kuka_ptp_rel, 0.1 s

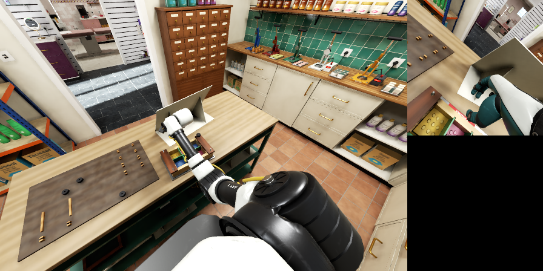R joints 28 7 88 7 -80 0, 578 -284 116, 0 1 -100, 100 0 0, 35, tips 15 22 124, 24 72 125, 6 72 125, -10 40 66, -21 39 60. Torso joints 429. Base. Head -40 46. Camera 51 -65 693, 53 -44 -72, -64 -77 -1

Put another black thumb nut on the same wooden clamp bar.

PTP_REL {A1 -0.05, A2 -0.13, A3 0.17, A4 -0.17, A5 -0.10, A6 0.00}
GRIP(35.3)
SET_base({forward 5.9, left 18.2, turn_left 1.62})
